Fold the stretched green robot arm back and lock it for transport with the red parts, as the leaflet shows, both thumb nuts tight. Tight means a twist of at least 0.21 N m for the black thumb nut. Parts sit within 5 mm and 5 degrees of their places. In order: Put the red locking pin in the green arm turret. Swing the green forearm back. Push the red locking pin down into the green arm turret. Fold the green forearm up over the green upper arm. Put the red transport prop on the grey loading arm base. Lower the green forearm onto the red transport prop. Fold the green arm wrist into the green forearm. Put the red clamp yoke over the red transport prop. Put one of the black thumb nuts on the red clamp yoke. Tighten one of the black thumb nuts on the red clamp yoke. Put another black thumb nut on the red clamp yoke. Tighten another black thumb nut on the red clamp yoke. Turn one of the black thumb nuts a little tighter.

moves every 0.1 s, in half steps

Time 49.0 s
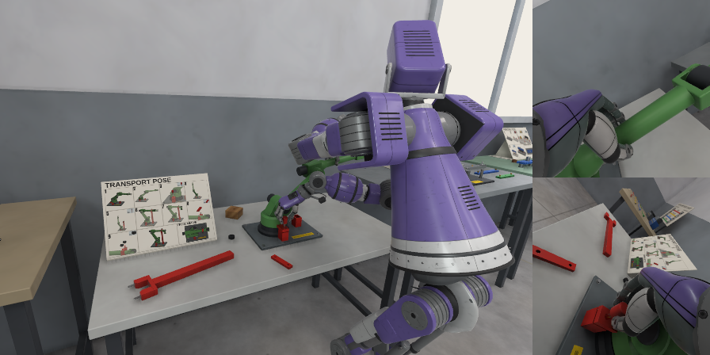C517 R525628520487595528404495473013t515532624i525561626m506558624r490543556e626589503 L583575576516598508543501410030t515478624i524433626m506433625r490457555e536547496

R500504504513500505500
R500506504512500504500
R500506504510500503500
R500508504508500502500
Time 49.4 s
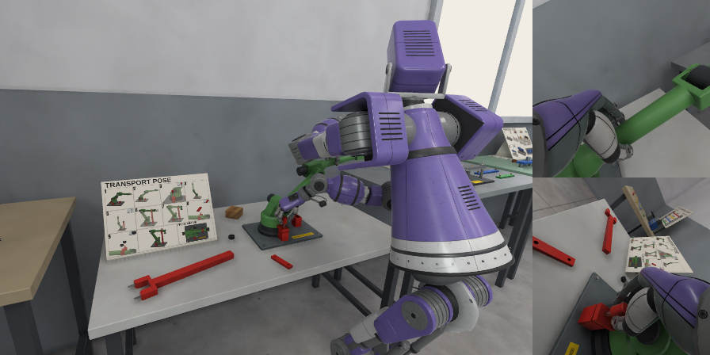C517 R524629521485592536404495473013t516532624i525562626m506558624r490543556e627590502 L583575577516598508543501410030t515478624i524433626m506433625r490457555e536547496

R501508503
R501510503
R501510503
R500510500
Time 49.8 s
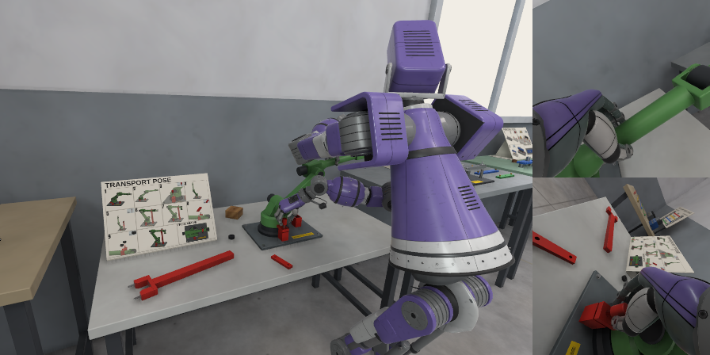C517 R524631521484592537404495473013t516532624i525562626m506558624r490543556e627591501 L583575577516598508543501410030t515478624i524433626m506433625r490457555e536547496

R500506500
hold
hold
R501510503
R501514503
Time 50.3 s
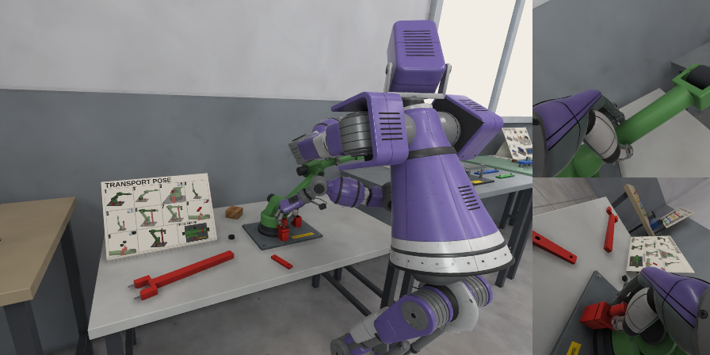C517 R524632521485591537404495473013t516532624i525562626m506558624r490543556e627591501 L583575577516598508543501410030t515478624i524433626m506433625r490457555e536547496

R501514503
R502512501500500500500
R502510501498500499500t500514495i497489496
R499508502
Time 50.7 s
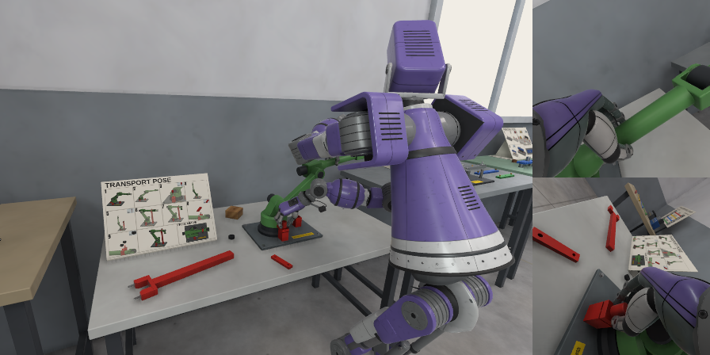C517 R524634521485592537404495473013t516532624i525562626m506558624r490543556e627591501 L583575577516598508543501410030t515478624i524433626m506433625r490457555e536547496

hold
hold
hold
R502502501t500507498i499495499m500497499
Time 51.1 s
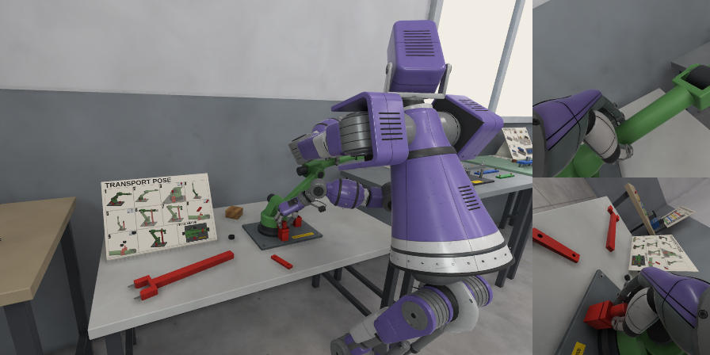C517 R524634521485592536404495473013t515531623i524562625m506558624r490543556e627591501 L583575576516598508543501410030t515478624i524433626m506433625r490457555e536547496

Rt500500501i500500501m500500501
R502500501t500499500i500501500m500501500
Rt500499500i500502500m500502500 Lt504482496i499509497m499507498
Rt500499499i500503499m500502499
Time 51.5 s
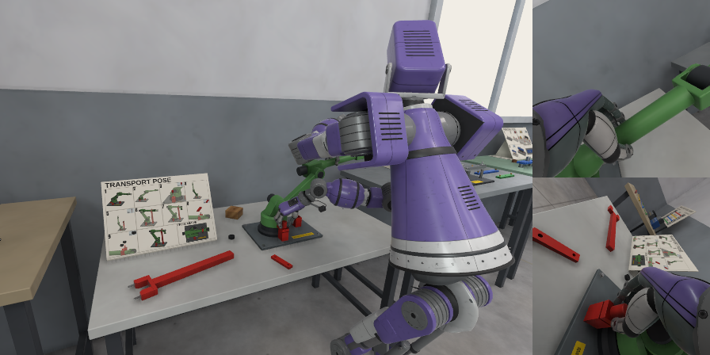C517 R524634521485592536404495473018t515529624i524563626m506560625r490543556e627591501 L583575577516598508543500410030t515478624i524433625m505433625r490457555e536547496

Rt500498500i500503500m500503500
Rt500493500i500509500m500511500r500499504
Ri499509500r500498506
Rt500496501i499505500r500497507
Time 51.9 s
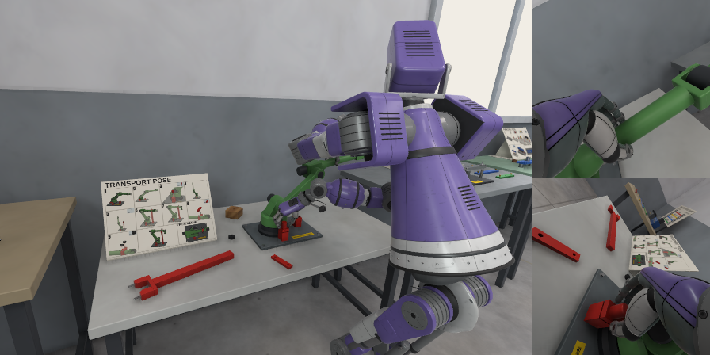C517 R524634521485592537404495473033t515523624i524572625m506570625r490541561e627591501 L583575577516598508543500410030t515478624i524433625m505433625r490457555e536547496

Rr500499505
R504486493i500499500r500499504 Lt505471491i498514495m500512495r500500501
R508460480i500499500 Lt506459484i498520492m500518492
R516446465 Lt506458483i498521492
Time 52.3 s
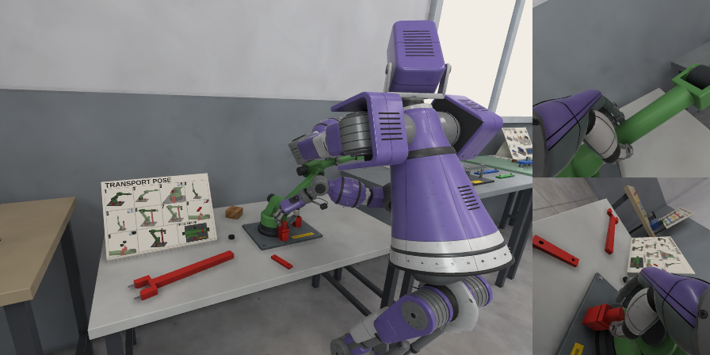C517 R525631519485592537404495473034t515523625i524572625m506571625r490540565e628591500 L583575577516598508543500410029t515477624i524434625m505434625r490457556e536547496

R522450455 Lt507458482i497522492m500519492
R526462446 L496494498501500498500
R530476439 L490482493504500493500t506458482r500500499
R525486448 L475464487507500488500
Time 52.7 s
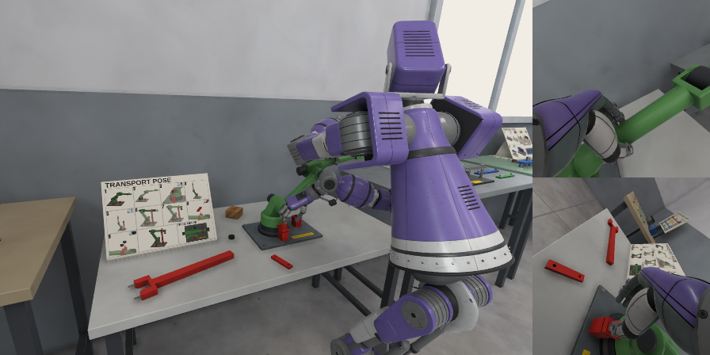C517 R531622507484592536404494473034t515523625i524571625m506571625r490540566e632594496 L583574576519598509542500409028t516476624i523433625m506433625r490457556e535547496

R513494471 L463444480510500481500
L452432475510500476500
R498502499 L446432474510500476500
L446438474510500476500t505460483m499520491
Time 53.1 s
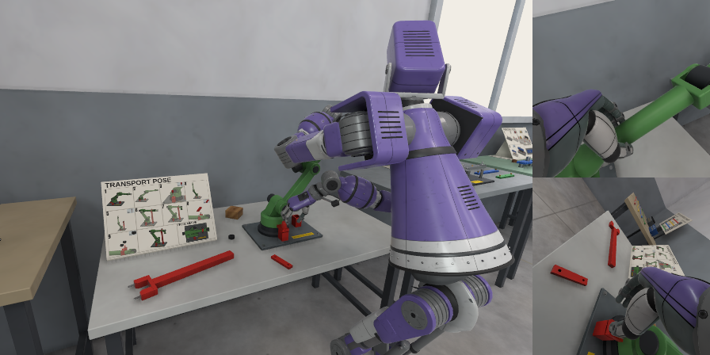C517 R532622505485592536404495473034t515523625i524571625m506571625r490540566e634595495 L574561572534593516542501409028t516476624i523433625m506433625r490457555e523548490

L444444473510500476500e444504461
L441446471510498476500e444506457
L439448470510498476500e447508454
L437454469510500476500e452510450
